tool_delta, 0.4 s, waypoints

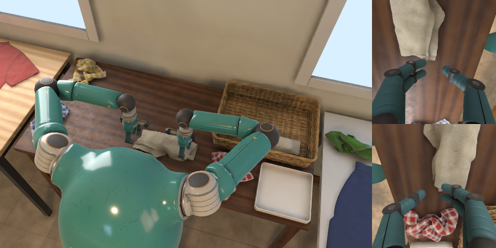R 11 1197 715, 0 100 0, 27 0 96, 32, tips 0 -26 145, 12 22 146, -12 23 146. L -214 1194 783, 0 100 0, -28 0 -96, 32, tips 0 25 145, 12 -24 147, -12 -24 147. Base. Camera 2050, 1 81 58, 100 -2 0

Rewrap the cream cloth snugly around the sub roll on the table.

R507508516500500500502t500500500i500503500m500501500 L503492516500500500502t500500500i500499500m500499500
